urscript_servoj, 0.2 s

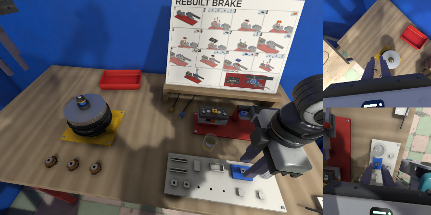R joints 106 65 -111 138 -90 80 -10, 307 -237 66, 0 1 -100, -99 14 0, 32. L joints 123 58 -95 103 -83 108 -92, 456 342 286, 19 18 -97, 71 -71 1, 20. Torso joints 335. Base. Head 0 48. Camera 149 0 483, 67 0 -74, 0 -100 0
servoj([1.8539, 1.1272, -1.9451, 2.4028, -1.5755, 1.3979, -0.1751]) # right
rq_move(192) # right
servoj([2.1403, 1.0115, -1.6568, 1.7976, -1.4548, 1.8790, -1.6049]) # left
rq_move(216) # left
set_torso([0.335])
set_base([0.000, 0.000, 0.0000])
set_head([0.0004, 0.8364])

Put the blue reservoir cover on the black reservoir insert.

servoj([1.8253, 1.1131, -1.9606, 2.3993, -1.6155, 1.3835, -0.1596]) # right
set_base([0.000, 0.000, 0.0003])
set_head([-0.0013, 0.8364])
